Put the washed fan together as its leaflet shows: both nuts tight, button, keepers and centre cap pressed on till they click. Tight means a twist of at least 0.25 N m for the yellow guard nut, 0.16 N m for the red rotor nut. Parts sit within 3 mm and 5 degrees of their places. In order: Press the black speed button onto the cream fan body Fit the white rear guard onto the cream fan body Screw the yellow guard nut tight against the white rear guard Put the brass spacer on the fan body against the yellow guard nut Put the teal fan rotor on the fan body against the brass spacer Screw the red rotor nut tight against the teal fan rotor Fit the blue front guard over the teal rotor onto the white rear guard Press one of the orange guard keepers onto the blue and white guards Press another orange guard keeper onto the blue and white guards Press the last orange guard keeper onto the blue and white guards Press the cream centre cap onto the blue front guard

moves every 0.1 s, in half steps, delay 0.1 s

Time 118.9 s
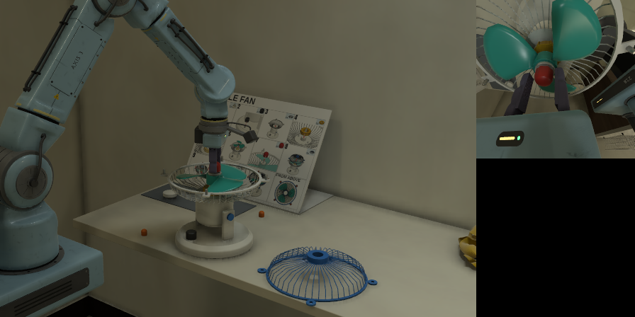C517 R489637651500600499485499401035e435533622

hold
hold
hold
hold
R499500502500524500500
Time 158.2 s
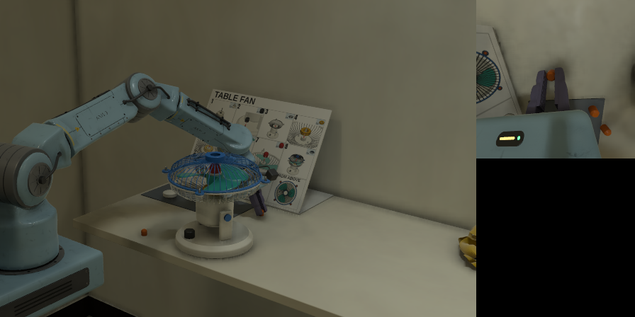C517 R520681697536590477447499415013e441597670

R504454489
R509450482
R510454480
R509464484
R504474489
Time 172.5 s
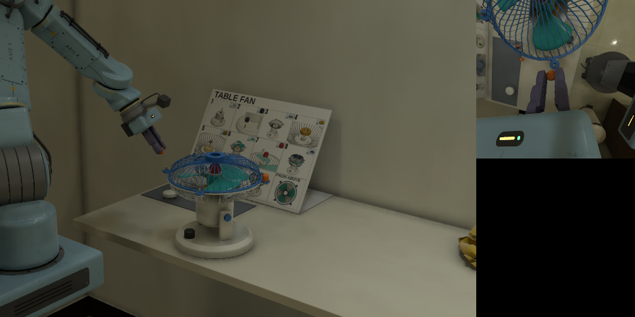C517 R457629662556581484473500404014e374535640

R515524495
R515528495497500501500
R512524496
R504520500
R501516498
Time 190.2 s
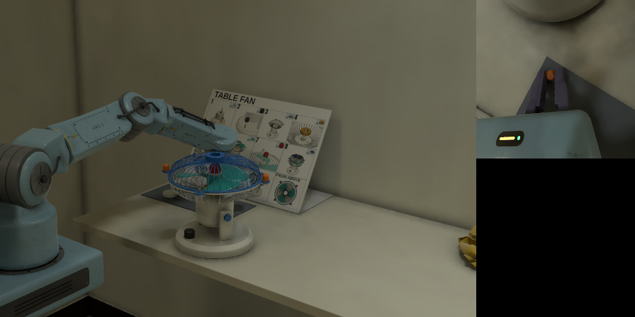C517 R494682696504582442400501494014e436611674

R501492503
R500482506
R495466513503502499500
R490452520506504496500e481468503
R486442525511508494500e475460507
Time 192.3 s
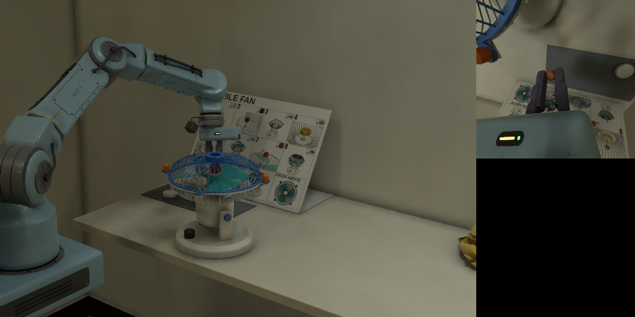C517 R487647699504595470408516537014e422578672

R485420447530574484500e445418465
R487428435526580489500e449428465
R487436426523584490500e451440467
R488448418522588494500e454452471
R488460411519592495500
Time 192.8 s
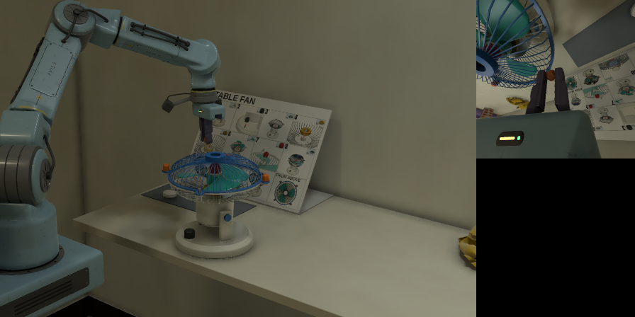C517 R482627682505600494461508592014e407556663

R492472406518594498500
R493482405519592501500e477484489
R497492404521592502500e484494496
R498498409522592504500e496498499
R500504414523586507500e510500497
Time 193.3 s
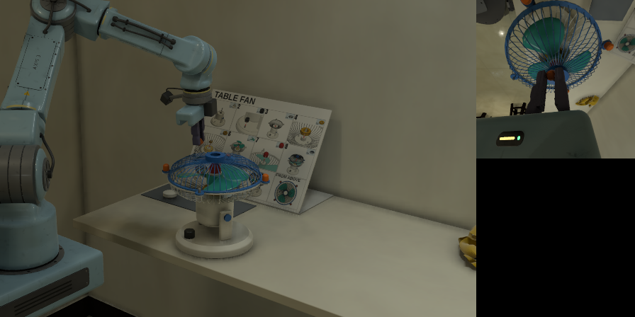C517 R480621657506599509546489588014e399549658

R502510419527582509500e522500498
R504512424530578512500e535496494
R505512429533574515500e545492490
R504516435535570516500
R507518440536566519500
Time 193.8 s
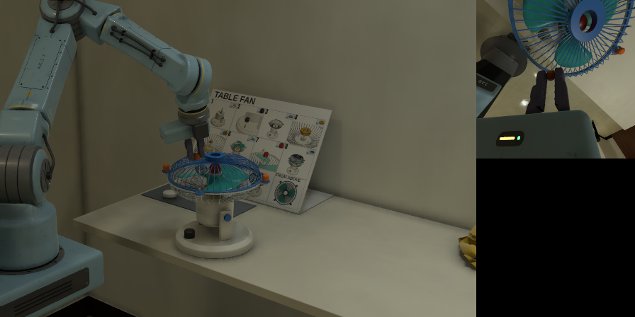C517 R481624636510595531594481528014e406549657

R506516448536556519500
R505514455532546517500
R503512467526534515500
R503510475521526513500
R502506484513518510500
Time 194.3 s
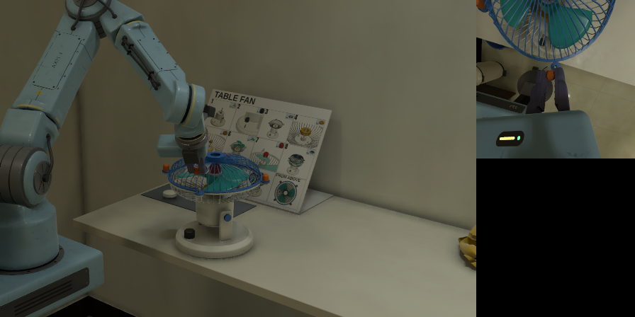C517 R482628625515584552598495480014e422545648

R502502490509510506500
hold
R501500498502502501500
hold
hold
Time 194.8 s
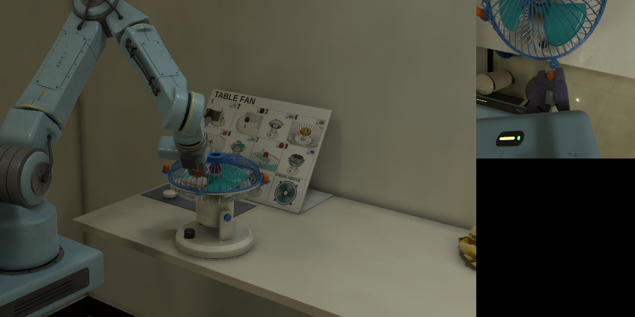C517 R482629623516582555596500472014e427544645

hold
R500508504
R503516510
R505524515497500501500
R503528519497498501500
R503526514
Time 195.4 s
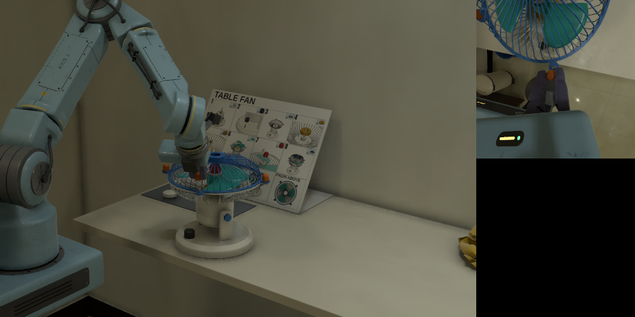C517 R483632624516582555596500473014e428547648

R502520505
R500516500
R500516500
R500516500
R500516500e509516510
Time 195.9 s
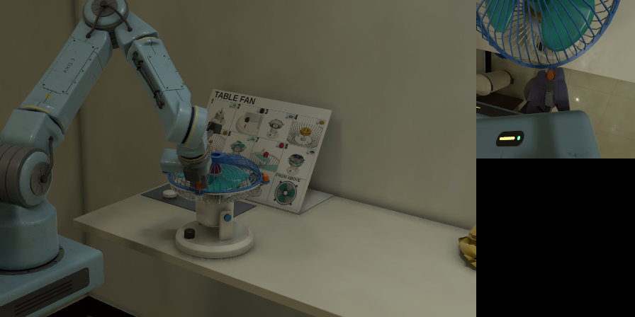C517 R483637626515582555596500473014e431551650

R500514500
R500512500
hold
hold
R500508500
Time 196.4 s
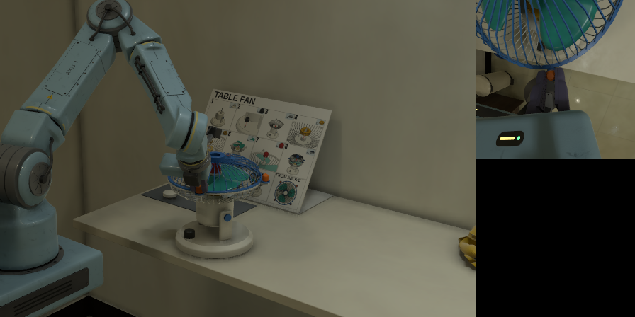C517 R483639626515582556596500473014e433553651

R500504500
R500502500
R500500500
hold
hold
R503500499500500500514
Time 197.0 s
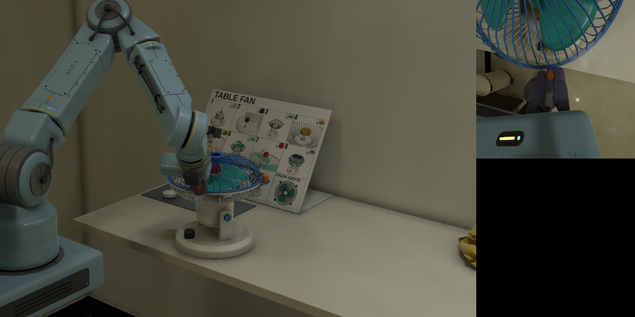C517 R483639626515582555596500473014e432553651

R505502498500500500512
hold
hold
hold
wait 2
R499490497
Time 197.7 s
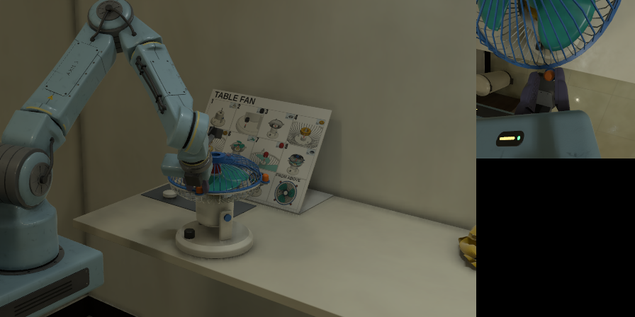C517 R484639626515582555596500473026e433553651

R498482495
R496474494
R496472500
R491470518500498500500
R485468537500494500500
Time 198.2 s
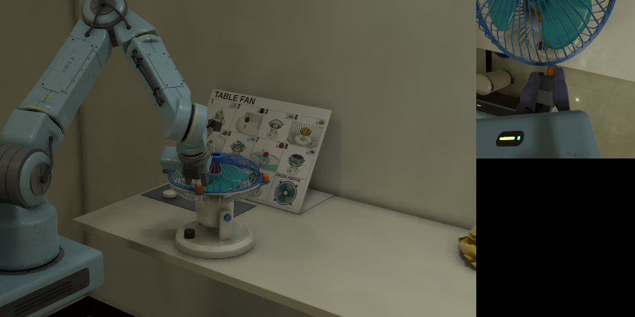C517 R483634625515582555596500473026e429549649

R479464558500492500500
R474464576500490500528e420498528
R469472589500488500500
R467480599500488500500
R468490601503488499500
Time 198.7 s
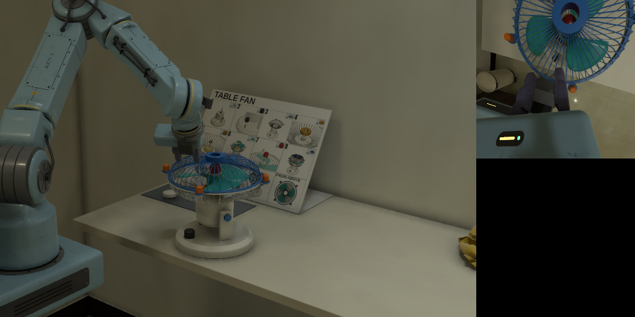C517 R477626642510582556598500481037e411547654

R470500602503488499500
R472510603500488500500
R470516602500490500500e448548539
R473526599502492501500e453556542
R477534594503494499500
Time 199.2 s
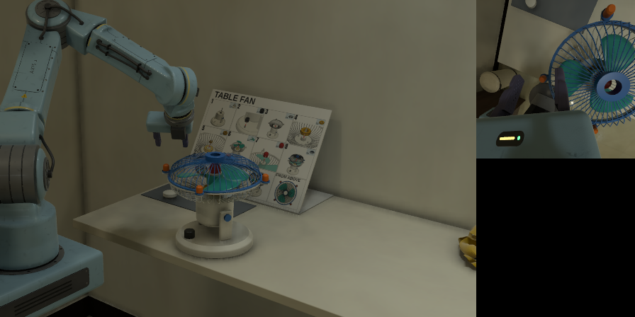C517 R469626669505582557600500491054e394556664

R477544594
R479550591500498500500
R486556585502498501500
R489564582
R491570576e485588533
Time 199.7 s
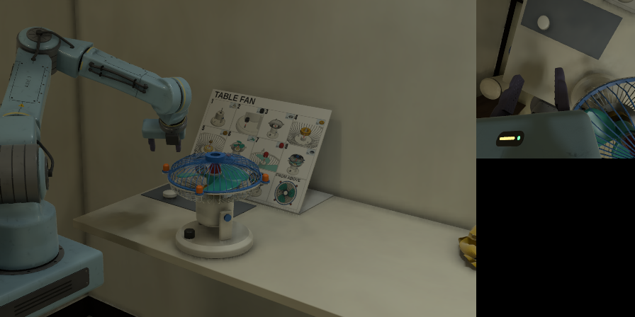C517 R464638695503582557600500495054e384574674

R493576572501502498500e484594530
R497578568e490590524
R498578564e494586519
R500572558502504501500e499578514
R502564550
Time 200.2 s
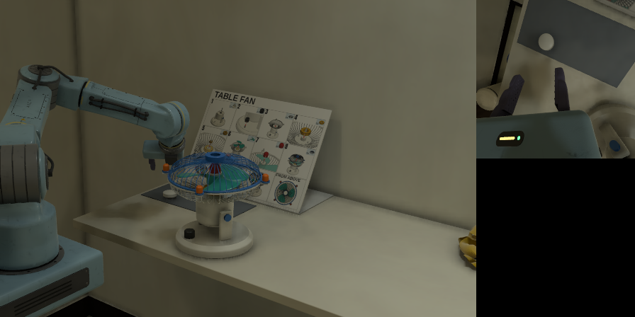C517 R462658714504582558600500494054e381598681

R502550539501502498500
R501538530501502498500
R501524520
R502516512
hold
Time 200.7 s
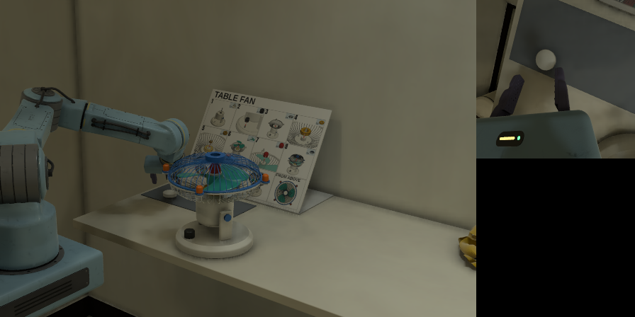C517 R462670725505581558600500492054e381610683

hold
hold
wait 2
R500506504
R501512509
R503522514e504526501
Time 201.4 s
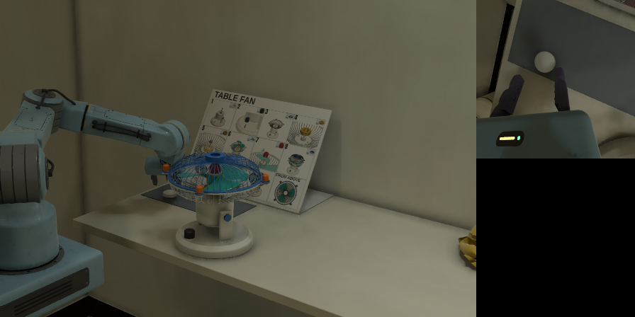C517 R462671726505581558600499492054e381611683

R503528519
R503530520
R502526518503502499500
R502518512
R499510508500500500490
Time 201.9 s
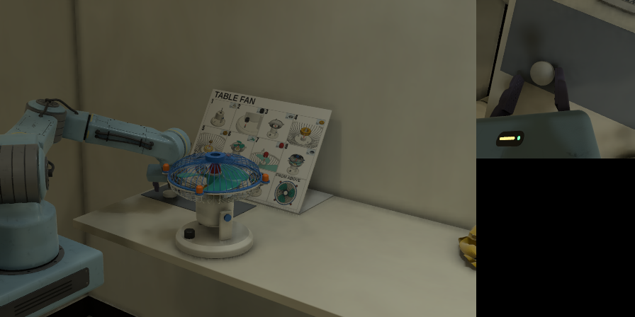C517 R463678730506581558600499491054e383618683

R499504504
R495502502
hold
hold
R500500500500500500460
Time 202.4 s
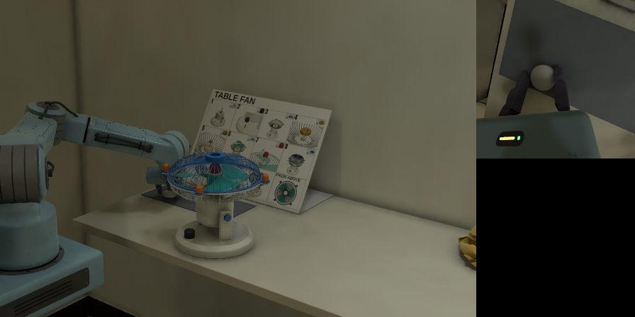C517 R462680732506581558600499491044e383619683

R498500499500500500460
R498500499500500500461
R500498500
hold
hold
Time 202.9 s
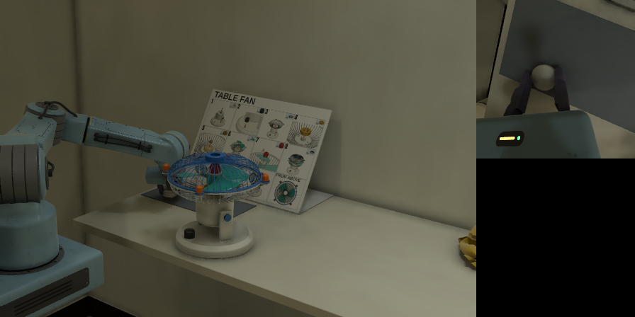C517 R462680732506581558600499491037e382619683

hold
R499492497
R501482492
R502466484
R506456474500502500500e495470502
R507446466500504500500e494462498
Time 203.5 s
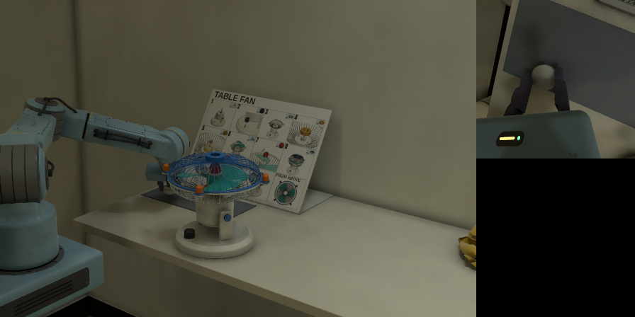C517 R462676730506581558600499491037e382615683

R509446461500504500500e497456497
R508454464500504500500e495460496
R507460473e497468497
R505476483
R504486491499502502500
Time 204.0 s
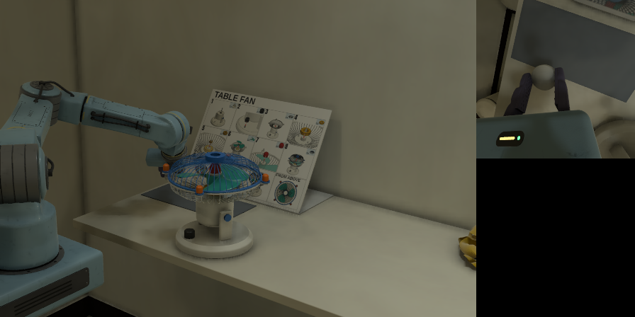C517 R464663721508581559599499488037e381605682

R502494494
hold
R500500500
hold
R500498500
R502492494
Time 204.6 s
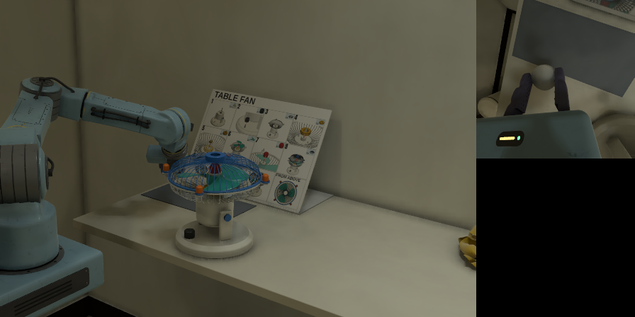C517 R465661719508581558599500487037e381603682

R503484488501502498500
R507468477
R510454465500504500500
R514438449499508502500
R515430441499508502500e506438485
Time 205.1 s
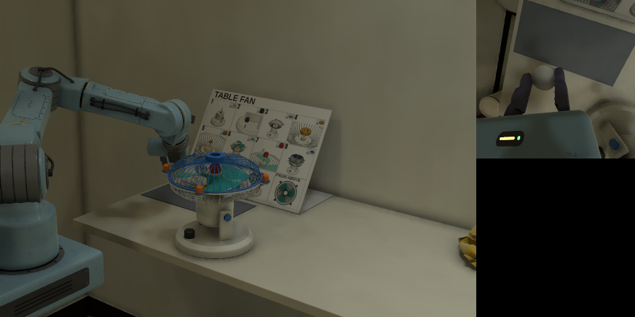C517 R466653713510581558599499485037e381597681

R520424435500508500500
R524426430498510499500
R526428424498512499500
R527434420500514500500
R528440419500516500500e520444478
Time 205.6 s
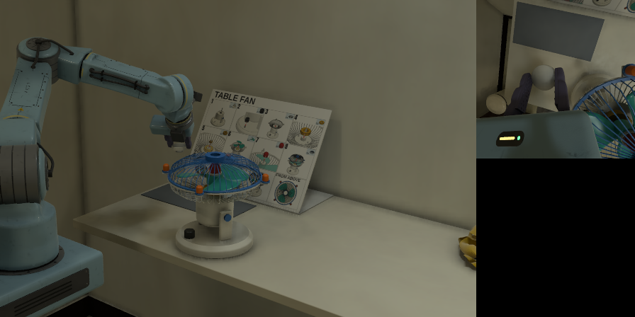C517 R472633694515581557597499475037e384578675

R529448417499516502500e523452479
R530454413497518501500
R535460406500518500500
R535470406500520500500
R537478407500522500500
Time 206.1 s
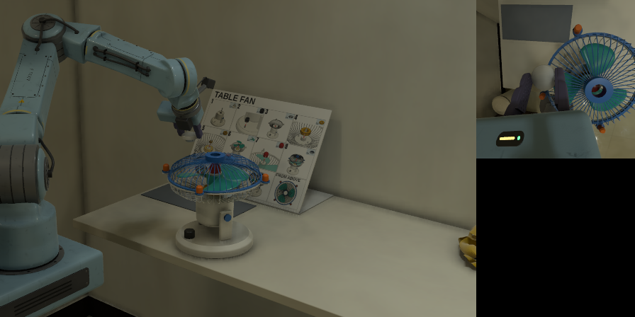C517 R480620670523581554592500460037e391564669

R533486416498520499500
R530494426498518499500
R526498441500514500500e535494494
R519500454500512500500
R513500468500508500500
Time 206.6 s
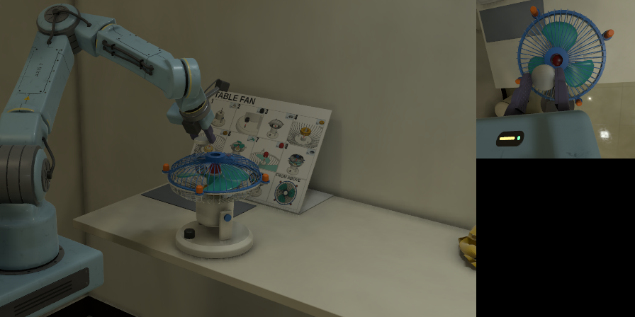C517 R487618650532581550584500446037e402558665

R507500481500504500500
hold
hold
hold
hold
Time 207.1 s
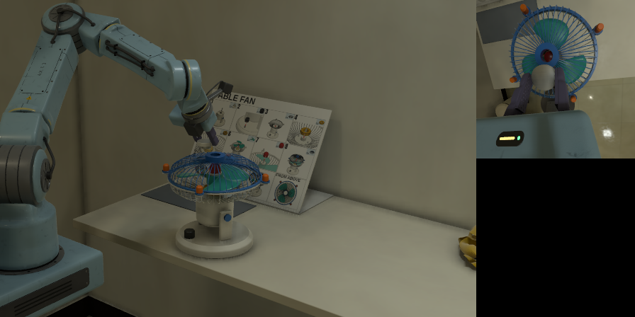C517 R489618647533581549582500443037e405557664

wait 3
R506502507
R513506516
R521512528
R525514534500502500500
R519516527
